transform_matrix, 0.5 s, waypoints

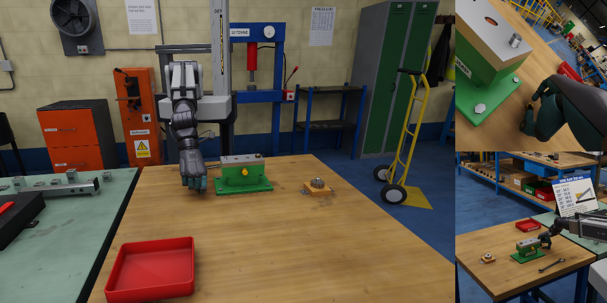R 643 218 3, 0 -1 -100, 89 46 0, 6, tips 18 29 103, 17 68 106, 7 32 73, -8 29 67, -17 31 59. Base. Camera 1295 414 394, -92 -15 -36, -15 99 -2
matrix: -0.455 0.890 -0.001 0.643 0.890 0.455 -0.006 0.218 -0.005 -0.004 -1.000 0.003; gripper: 0.006; thumb: 0.018 0.029 0.103; index: 0.017 0.068 0.106; middle: 0.007 0.032 0.073; ring: -0.008 0.029 0.067; little: -0.017 0.031 0.059
base: 0.000 0.000 0.000

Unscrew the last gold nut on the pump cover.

matrix: -0.019 1.000 -0.004 0.633 1.000 0.019 -0.002 0.238 -0.002 -0.004 -1.000 0.082; thumb: 0.018 0.030 0.103; index: 0.017 0.067 0.106; middle: 0.006 0.035 0.083; ring: -0.009 0.031 0.077; little: -0.017 0.032 0.069
